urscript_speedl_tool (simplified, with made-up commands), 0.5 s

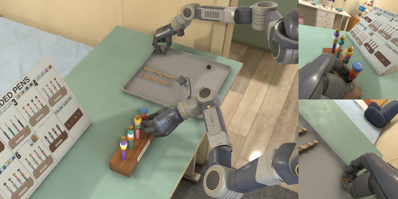R 57 1089 1424, 0 100 0, -98 0 21, 5, tips 15 37 125, 24 58 125, 7 56 125, -10 41 64, -22 39 58. L -17 1026 943, -69 58 44, 53 0 85, 5, tips 15 -38 124, 21 -56 125, 4 -59 126, -12 -52 122, -27 -54 109. Base. Camera 1111, 0 70 72, 100 0 0

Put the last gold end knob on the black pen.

right: speedl(in_tool([0.101, -0.005, -0.085, 0.00, 0.00, -0.40]), a=5)
right: rq_move(255)
right: set_thumb([0.000, 0.000, 0.000])
right: set_index([0.000, 0.000, 0.000])
right: set_middle([0.000, 0.000, 0.000])
right: set_ring([0.000, 0.000, -0.005])
right: set_little([0.002, 0.002, -0.004])
left: speedl(in_tool([0.000, 0.000, 0.000, 0.00, 0.00, 0.00]), a=5)
left: rq_move(255)
left: set_thumb([0.002, 0.002, 0.002])
left: set_index([0.000, 0.000, 0.000])
left: set_middle([0.000, 0.000, 0.000])
left: set_ring([0.000, 0.000, 0.000])
left: set_little([0.000, 0.000, 0.000])
set_base([0.000, 0.000, 0.000])
